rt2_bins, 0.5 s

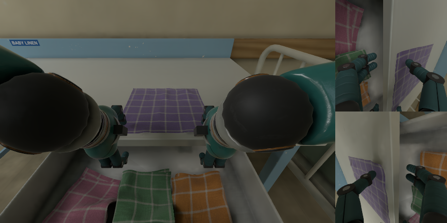R 467 -95 795, 64 -2 -77, -77 -1 -64, 67, tips 0 -42 146, 12 42 147, -12 41 147. L 464 112 799, 64 -1 -76, 76 1 64, 63, tips 0 41 146, 12 -40 147, -12 -39 146. Base. Head 0 34. Camera 197 0 1058, 83 0 -56, 0 -100 0

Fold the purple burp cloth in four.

0 129 128 120 128 128 128 119 128 128 128 128 127 128 128 127 128 128 128 120 128 128 128 127 128 128 128 128 128 128 128 128 128 128 128 128 128 128
